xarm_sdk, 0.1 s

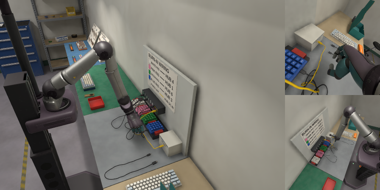R 502 -146 924, 20 4 -98, 8 -100 -2, 11, tips 17 29 107, 18 66 108, 6 44 74, -10 40 66, -21 39 60. Base. Camera 150 -1076 1838, 31 78 -54, 92 -38 -2
arm.set_servo_cartesian([502.1, -146.2, 924.5, -178.7, -11.6, 4.5])
arm.set_gripper_position(95)
arm.move_thumb(17.3, 29.0, 106.8)
arm.move_index(17.7, 65.5, 107.7)
arm.move_middle(5.8, 43.9, 73.8)
arm.move_ring(-10.0, 40.1, 65.8)
arm.move_little(-21.0, 39.2, 59.8)
base.move(0.0, 0.0, 0.0)

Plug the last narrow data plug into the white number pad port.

arm.set_servo_cartesian([498.5, -205.0, 891.5, -179.7, -12.9, 6.1])
arm.set_gripper_position(96)
arm.move_index(17.5, 65.2, 108.2)
arm.move_middle(5.7, 44.0, 74.0)
arm.move_ring(-10.0, 40.0, 65.8)
arm.move_little(-20.7, 38.9, 59.5)
